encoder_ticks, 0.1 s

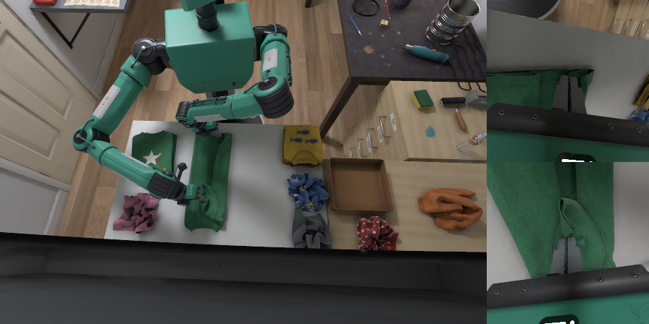R joints 71 43 -71 99 -90 73 -117, 618 -130 30, 8 46 -88, 16 87 47, 2. L joints 112 -9 -112 114 112 -86 101, 331 -30 26, 4 48 -88, 18 86 48, 2. Torso joints 479. Base. Camera 857 22 970, -37 4 -93, 14 99 -1
2860,2534,1243,3178,1025,2880,712,2,3324,1942,769,3340,3318,1071,3200,2,479,0,0,2048

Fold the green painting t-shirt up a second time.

2855,2535,1246,3179,1026,2871,709,5,3323,1941,768,3338,3320,1069,3198,4,479,0,0,2048
